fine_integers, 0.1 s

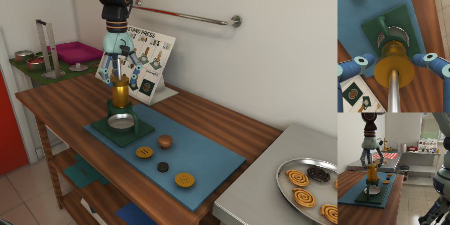R 514 80 1001, -1 1 -100, -38 93 1, 65, tips 0 -41 146, 35 20 146, -35 20 147. Base. Camera -71 -401 1312, 77 40 -50, 48 -88 4
51425,7961,100051,6011,-30794,-94,6493,0,-4083,14616,3479,2010,14617,-3514,1991,14655,0,0,0

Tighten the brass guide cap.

51422,7962,100002,6002,-30793,-94,6510,0,-4104,14619,3522,2057,14617,-3571,1967,14658,-6,24,0
